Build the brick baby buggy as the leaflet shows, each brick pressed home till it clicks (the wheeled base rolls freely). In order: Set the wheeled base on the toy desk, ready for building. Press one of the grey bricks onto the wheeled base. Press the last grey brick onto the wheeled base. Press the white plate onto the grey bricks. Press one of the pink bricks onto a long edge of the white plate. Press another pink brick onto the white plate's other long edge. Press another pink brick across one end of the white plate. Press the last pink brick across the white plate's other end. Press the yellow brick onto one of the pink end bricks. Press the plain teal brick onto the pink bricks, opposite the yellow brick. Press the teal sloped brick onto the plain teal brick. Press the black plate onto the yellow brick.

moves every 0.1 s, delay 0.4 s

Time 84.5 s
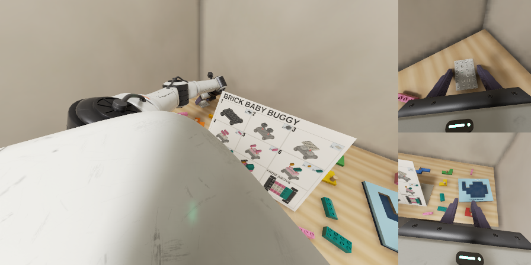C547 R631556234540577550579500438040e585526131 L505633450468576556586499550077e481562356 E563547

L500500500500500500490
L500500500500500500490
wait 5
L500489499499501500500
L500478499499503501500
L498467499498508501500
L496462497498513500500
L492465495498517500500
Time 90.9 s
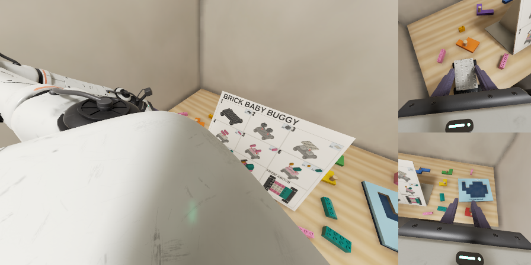C547 R631556234540577551579500438040e585526131 L464620382556576532549500413063e397522310 E563547

L500502499
L500501499500500500500
hold
hold
hold
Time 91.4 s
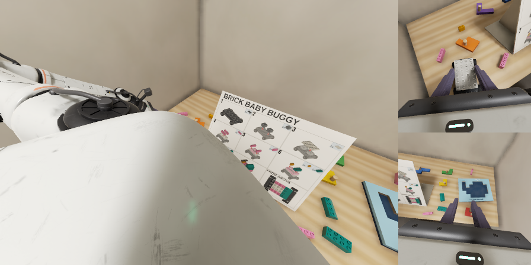C547 R631556234540577550579500438040e585526131 L464620381556576531549500413063e397522310 E563547

hold
L500500500500500499510
L500500500500500499509
hold
hold
hold
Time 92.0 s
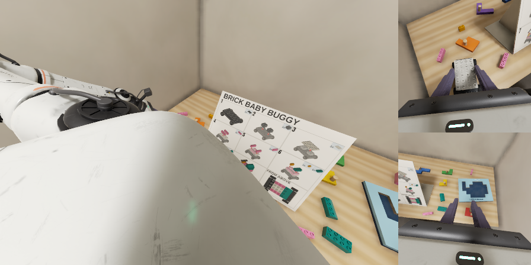C547 R631556234540577550579500438040e585526131 L464620381556576531549500413063e397522309 E563547

hold
L500498500
L500489500
L501477500
L504465500
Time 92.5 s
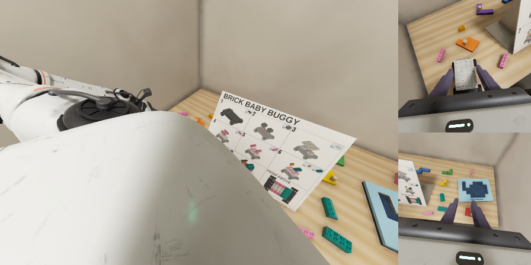C547 R631556234540577550579500438040e585526131 L464621381557576531549500413072e396522309 E563547

L509457499
L516454498
L521456497500499500500
L523465495
L522475495
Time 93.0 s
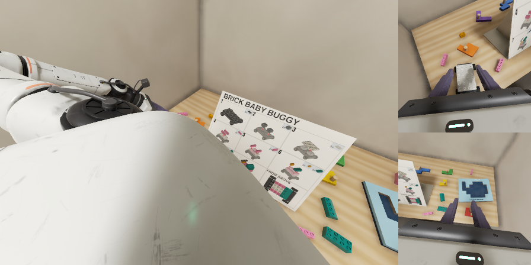C547 R631556234540577550579500438040e585526131 L465608381557576532549500413072e397516306 E563547

L522479494e497503494
L525477493e490516493
L532472491e498503498
L539472487500499500500e509484504
L542475483e516476507
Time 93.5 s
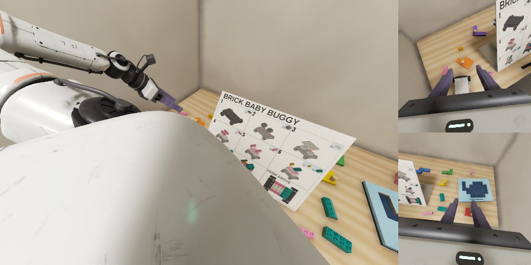C547 R631556234540577550579500438040e585526131 L477589378556577532550500413072e403499303 E563547

L543477482e519474509
L543479481e521475510
L544481479500499499500e523477511
L545483477e524479511
L545484477e524483514
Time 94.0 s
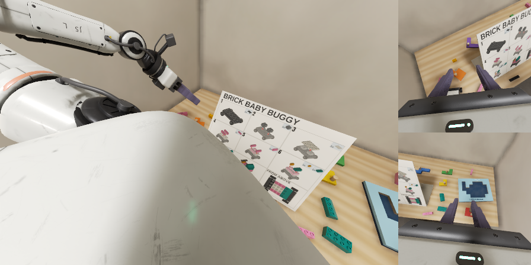C547 R631556234540577550579500438040e585526131 L496575371555577533550501414072e405495303 E563547

L544486476e523489520
L544488475e522495527
L545489474e523501533
L545489473e528505537
L544490473e535505538
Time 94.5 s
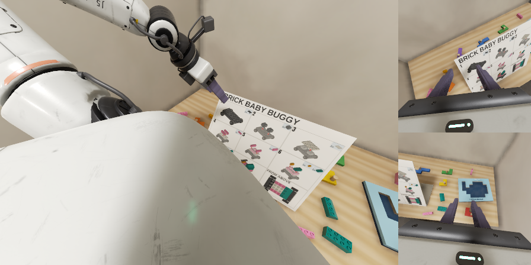C547 R631556234540577550579500438040e585526131 L521565359554577534551501414072e420482310 E563547

L544491473500499499500e542502534
L544492472e548498526
L545492471e551496517
R500500500 L544493471499500498500e553496511
L544495471e554499508
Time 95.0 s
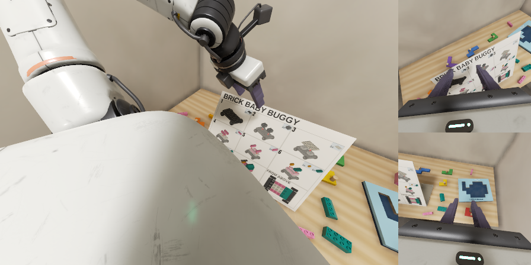C547 R631556234540577550579500438040e585526130 L545560344554577534552501415072e436481327 E563547

L544497470e555502505
L543498470e554506502
L542499471e553513503
L538500474e551526511
L532500480e546539517
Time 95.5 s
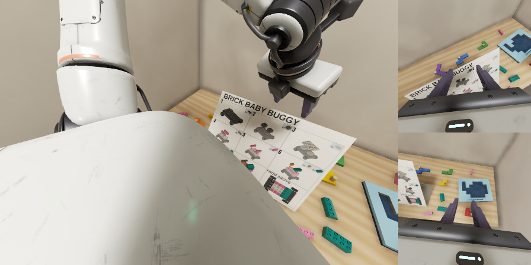C547 R631556234540577550579500438040e585526131 L569556329554576535553500415072e466479336 E563547

L521501488e533538516
L509501495e515521508
Le503506503
hold
L500500499500500500500
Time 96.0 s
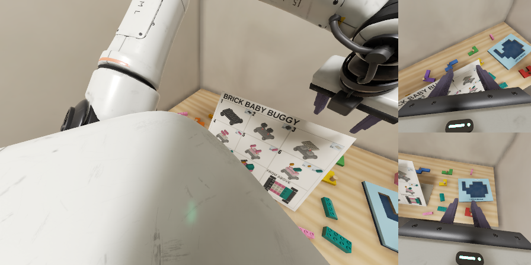C547 R631556234540577550579500438040e585526131 L589556315554576535553500415072e495489340 E563547

hold
L500500500
B500500502
B500500509
B500500519
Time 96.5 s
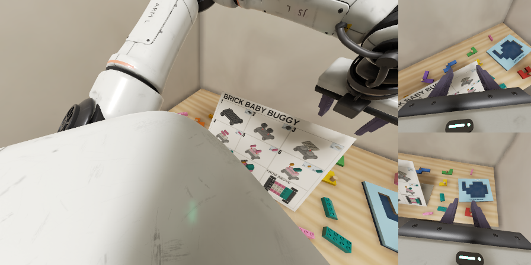C547 R631556234540577550579500438040e585526130 L590556315555576534553500415072e499495342 E563547

B500500529
R500500501 L499500501 B500500538
R500500501 B500500548
R500500501 B500500556
B500500563
